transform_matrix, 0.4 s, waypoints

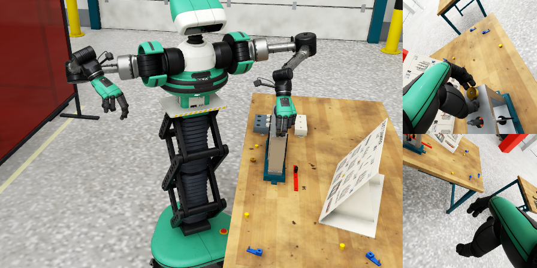R 310 -429 351, -2 -1 -100, 82 57 -2, 68, tips 15 5 124, 24 88 125, 6 88 125, -9 40 66, -21 39 59. L 453 180 222, -1 -1 -100, -94 34 0, 28, tips 15 -25 124, 24 -69 125, 6 -68 125, -10 -40 66, -21 -39 60. Base. Camera 1678 -653 1012, -81 33 -49, 38 93 0
right matrix: -0.572 0.820 -0.019 0.310 0.820 0.572 -0.010 -0.429 0.003 -0.021 -1.000 0.351; gripper: 0.068; thumb: 0.015 0.005 0.124; index: 0.024 0.088 0.125; middle: 0.006 0.088 0.125; ring: -0.009 0.040 0.066; little: -0.021 0.039 0.059
left matrix: -0.344 -0.939 -0.005 0.453 -0.939 0.344 -0.013 0.180 0.014 0.000 -1.000 0.222; gripper: 0.028; thumb: 0.015 -0.025 0.124; index: 0.024 -0.069 0.125; middle: 0.006 -0.068 0.125; ring: -0.010 -0.040 0.066; little: -0.021 -0.039 0.060
base: 0.000 0.000 0.000

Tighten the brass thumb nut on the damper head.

right matrix: -0.572 0.820 -0.019 0.311 0.820 0.572 -0.009 -0.429 0.003 -0.021 -1.000 0.351; thumb: 0.015 0.006 0.124; ring: -0.010 0.040 0.066; little: -0.020 0.039 0.059
left matrix: 0.351 -0.936 0.009 0.453 -0.936 -0.351 0.005 0.180 -0.001 -0.010 -1.000 0.223; gripper: 0.015; thumb: 0.015 -0.033 0.124; index: 0.024 -0.063 0.125; middle: 0.006 -0.062 0.125; little: -0.022 -0.039 0.060
